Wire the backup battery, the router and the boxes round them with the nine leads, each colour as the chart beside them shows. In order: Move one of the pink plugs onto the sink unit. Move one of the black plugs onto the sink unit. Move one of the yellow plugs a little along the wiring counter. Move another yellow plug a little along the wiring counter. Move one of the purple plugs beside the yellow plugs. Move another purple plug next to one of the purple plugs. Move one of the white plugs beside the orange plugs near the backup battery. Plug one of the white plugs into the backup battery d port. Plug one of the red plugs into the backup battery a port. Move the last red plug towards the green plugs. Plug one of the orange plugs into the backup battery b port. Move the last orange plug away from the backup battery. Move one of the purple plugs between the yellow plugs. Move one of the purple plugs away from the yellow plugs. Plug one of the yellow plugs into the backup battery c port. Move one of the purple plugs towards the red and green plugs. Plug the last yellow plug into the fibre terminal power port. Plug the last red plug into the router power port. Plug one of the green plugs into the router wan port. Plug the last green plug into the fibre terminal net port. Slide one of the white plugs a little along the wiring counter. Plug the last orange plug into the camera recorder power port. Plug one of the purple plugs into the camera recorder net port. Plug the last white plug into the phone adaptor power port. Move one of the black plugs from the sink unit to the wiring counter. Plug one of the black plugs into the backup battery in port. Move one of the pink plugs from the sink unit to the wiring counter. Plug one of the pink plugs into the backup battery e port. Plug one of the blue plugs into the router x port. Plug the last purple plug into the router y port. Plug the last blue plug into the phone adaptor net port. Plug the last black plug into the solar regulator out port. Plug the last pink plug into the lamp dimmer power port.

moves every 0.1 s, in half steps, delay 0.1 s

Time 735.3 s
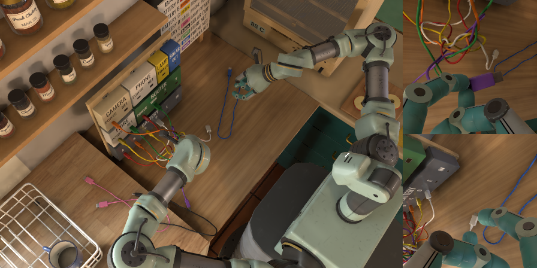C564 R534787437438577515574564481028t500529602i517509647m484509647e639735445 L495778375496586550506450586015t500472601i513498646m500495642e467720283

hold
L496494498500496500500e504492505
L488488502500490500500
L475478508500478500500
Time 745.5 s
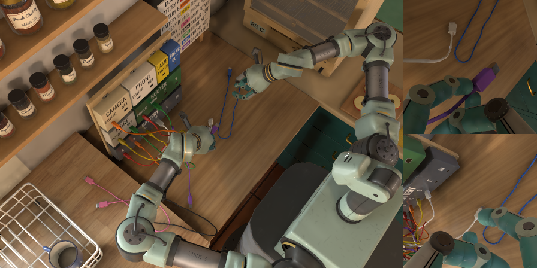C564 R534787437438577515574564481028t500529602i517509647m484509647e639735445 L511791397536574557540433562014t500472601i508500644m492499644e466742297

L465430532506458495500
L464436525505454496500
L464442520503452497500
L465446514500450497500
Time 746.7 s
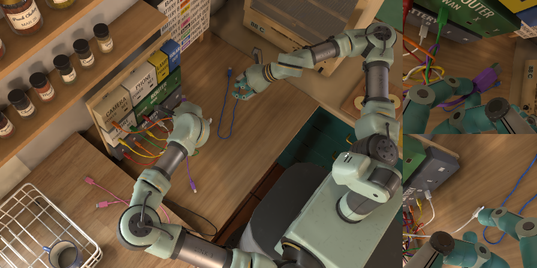C564 R534787437438577515574564481028t500529602i517509647m484509647e639735445 L490768403487573567480431570014t500472601i508500644m492500643e470722299

L452472477493448495500
L451476476495448494500
L450480474494448492500
L448482473494450492500
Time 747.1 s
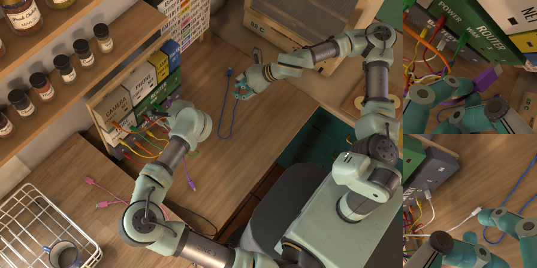C564 R534787437438577515574564481028t500529602i517509647m484509647e639735445 L482764400472575559459435564013t500472601i508500644m492500643e472717300

L443484469494454490500
L436486465494458490500
L428488461494464487500
L424492459493472488500
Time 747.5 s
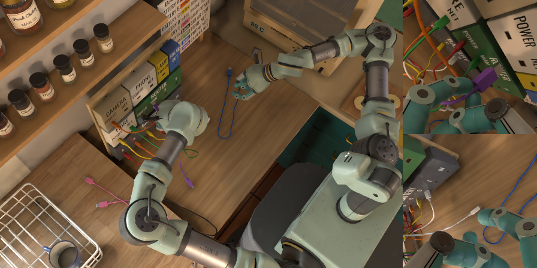C564 R534787437438577515574564481028t500529602i517509647m484509647e639735445 L472763395464579549441440554013t500472601i508500644m492500643e472714299

L429494463493480488500
L440496469494486490500
L457498476495492491500
L472498485498494494500
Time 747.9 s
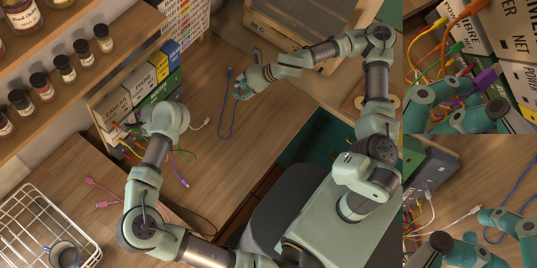C564 R534787437438577515574564481028t500529602i517509647m484509647e639735445 L461762390465583542432446549013t500472601i508500644m492500643e471715295

L484498490
hold
hold
hold
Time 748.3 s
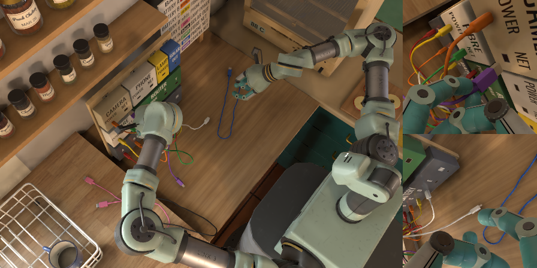C564 R534787437438577515574564481028t500529602i517509647m484509647e639735445 L459763389465584541430447549013t500472601i508500644m492500643e471715295

hold
hold
hold
hold
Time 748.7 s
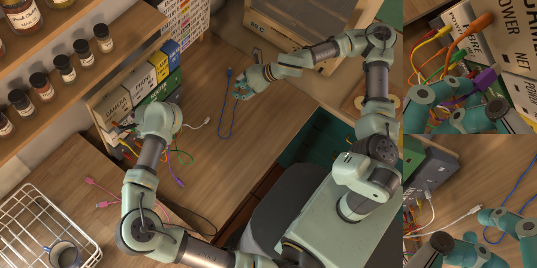C564 R534787437438577515574564481028t500529602i517509647m484509647e639735445 L459763389465584541430447549013t500472601i508500644m492500643e471715295

hold
hold
hold
L497500503498498504500
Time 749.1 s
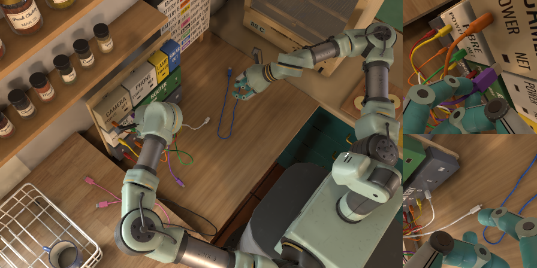C564 R534787437438577515574564481028t500529602i517509647m484509647e639735445 L459763389465584541430447549013t500472601i508500644m492500643e471715295

L495504509495496509500
L492506515492494515500
L490506516493494516500
L493504511495496512500
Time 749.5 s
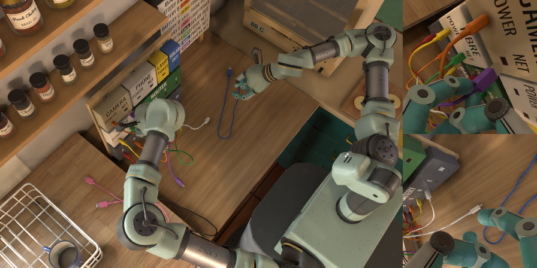C564 R534787437438577515574564481028t500529602i517509647m484509647e639735445 L458764391459583538432445549013t500472601i508500644m492500643e472714299

L495500504
hold
hold
hold
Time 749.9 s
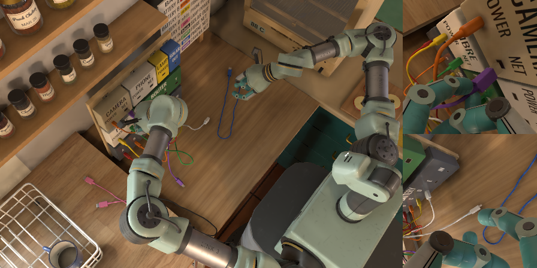C564 R534787437438577515574564481028t500529602i517509647m484509647e639735445 L457764392456582536434443549013t500472601i508500644m492500643e473713301

hold
hold
L500500500498500501500
L498502504496500501500
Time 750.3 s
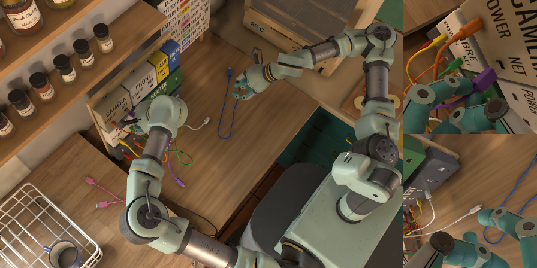C564 R534787437438577515574564481028t500529602i517509647m484509647e639735445 L457764392456582536434443549013t500472601i508500644m492500643e473713301

L495504507
L495504507
L494502505
L494498502
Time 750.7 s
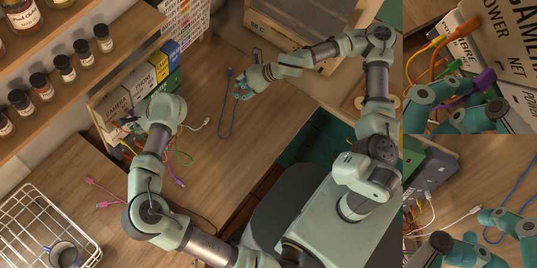C564 R534787437438577515574564481028t500529602i517509647m484509647e639735445 L456765394456583534434444550013t500472601i508500644m492500643e474714303

hold
hold
hold
hold
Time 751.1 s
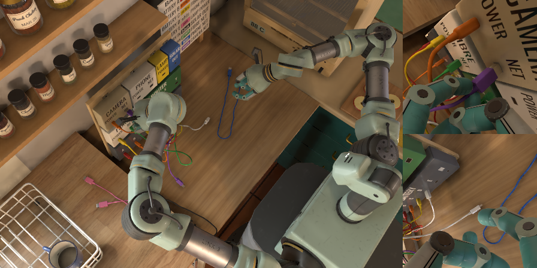C564 R534787437438577516574564481028t500529602i517509647m484509647e639735445 L456765394456583535434444550013t500472601i508500644m492499643e474714303

hold
hold
hold
hold
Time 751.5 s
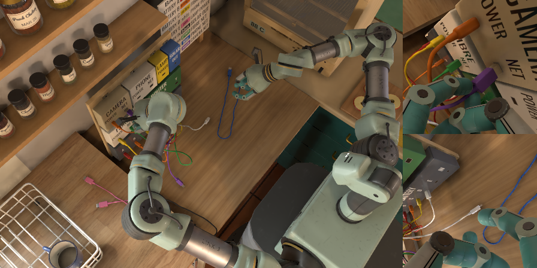C564 R534787437438577515574564481028t500529602i517509647m484509647e639735445 L456765394456583535434444550013t500472601i508499644m492499643e474714303

hold
hold
L496496501
L493494504
L487492506
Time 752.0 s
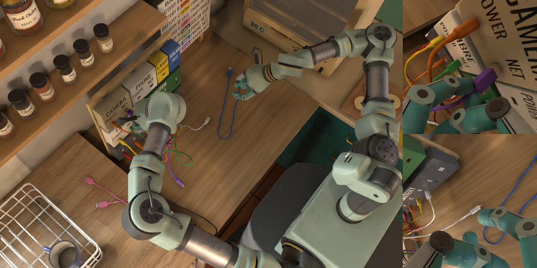C564 R534787437438577515574564481028t500529602i517509647m484509647e639735445 L456765394456583534434444550013t500472601i508499644m492499643e474714304

L482492510
L478490514
L477492516
L474490516
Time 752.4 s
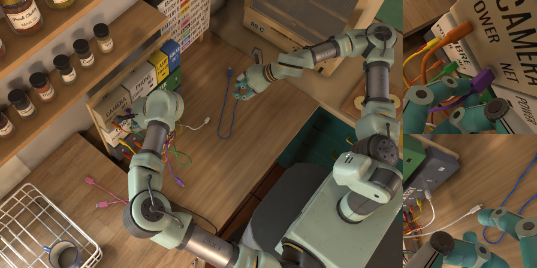C564 R535787437438577516574564481028t500529602i517509647m484509647e639735445 L454764395456583534434445550015t500472601i508496645m492496644e475714305

L472492516
L472492516i486509491
L476494515m514509491
Lt500500501i488508493m511508493
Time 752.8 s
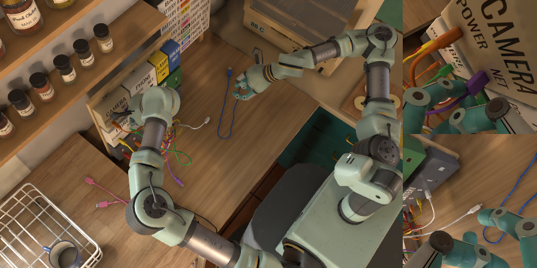C564 R535787437438577516574564481028t500529602i517509647m484509647e639735445 L452763397457584534433445551019t500472601i509490646m493491644e475715307

L484496509t500500502
L490500501
L501506492t500500498
L508508485
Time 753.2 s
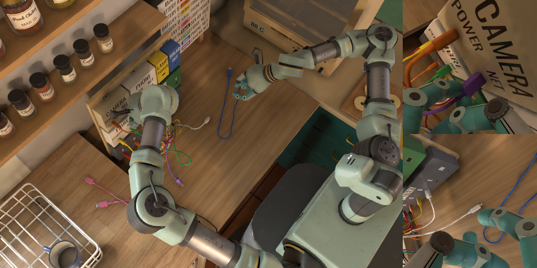C564 R535787437438577516574564481028t500529602i517509647m484509647e639735445 L452763397457584534433445551022t500472602i510488646m494489645e475715307

L516508482
L514506483
hold
Lt500500501
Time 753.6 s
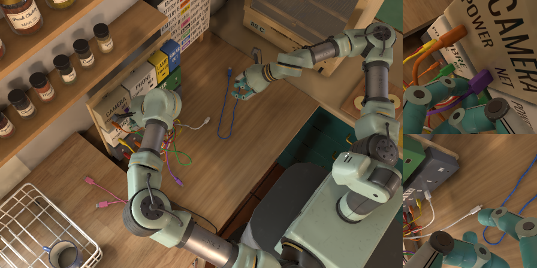C564 R534787437438577515574564481028t500529602i517509647m484509647e639735445 L453765396456583535434444550014t500472600i509497645m493498643e474714305

Lm512502494
Lt500500502
Lt500500502i488502494m512502494
Li507496500m492495501
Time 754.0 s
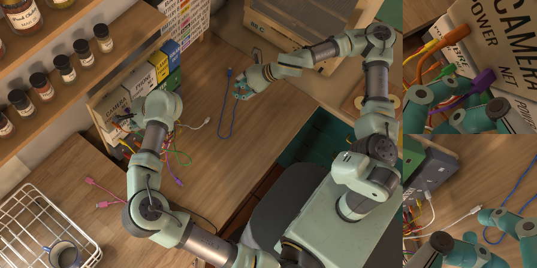C564 R534787437438577515574564481028t500529602i517509647m484509647e639735445 L454765396456583535434444550014t500472601i509498644m493499643e474714304

Lt500500498m494496499
Li506495499m494495499
Li505497501m494496502
Li499499501m499497503
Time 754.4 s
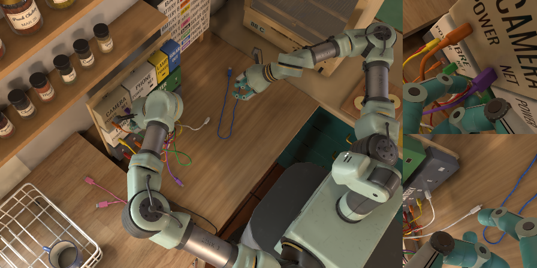C564 R534787437438577516574564481028t500529602i517509647m484509647e639735445 L454765395456583535434444550022t500472600i515494644m487496642e474714304

Li497500502m502499502
Lt500500501i496500502m503500502
hold
Lt500500502
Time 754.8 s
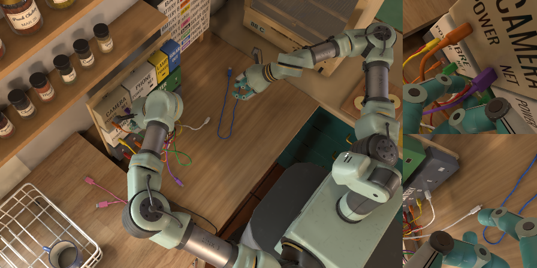C564 R534787437438577515574564481028t500529602i517509647m484509647e639735445 L454765395456583535434444550022t500472600i513493646m487493645e474714304

Lt500500502m501500501
hold
hold
Lt500500498
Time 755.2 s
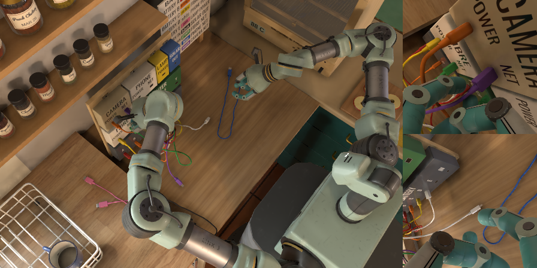C564 R534787437438577515574564481028t500529602i517509647m484509647e639735445 L454765395456583535434444550021t500472602i512493647m488494647e474714304

hold
L502496496
L503490495498502501500
L506480492500502503500
L514464488500506503500t500500501
L521452485501508502500t500500502
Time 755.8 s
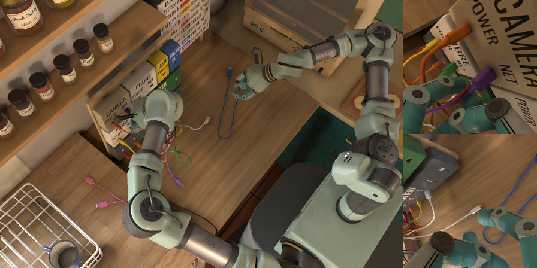C564 R534787437438577515574564481028t500529602i517509647m484509647e639735445 L455764395456583535435444551021t500472600i512493647m488494647e474713304

L537446482501516502500
L550452479500526500500e504470473
L569462479499536498500e500478469
L580474480497544497500t500500498
